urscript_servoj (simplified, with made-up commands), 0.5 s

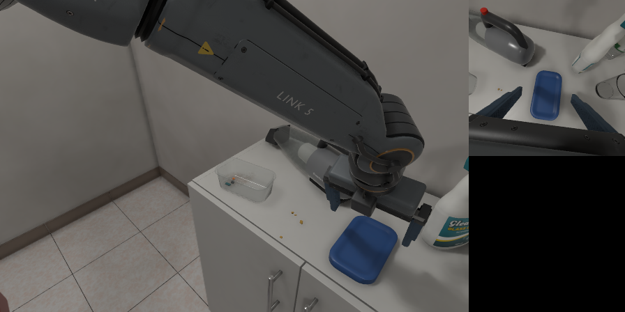R joints 28 30 95 24 36 -50, 731 -272 98, 43 4 -90, 10 -99 0, 128. Torso joints 526. Camera 290 -391 519, 54 63 -56, 74 -67 -4
servoj([0.4823, 0.5175, 1.6617, 0.4147, 0.6281, -0.8804])
rq_move(0)
set_torso([0.526])

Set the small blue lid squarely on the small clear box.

servoj([0.4782, 0.5793, 1.6634, 0.4471, 0.5655, -0.9110])
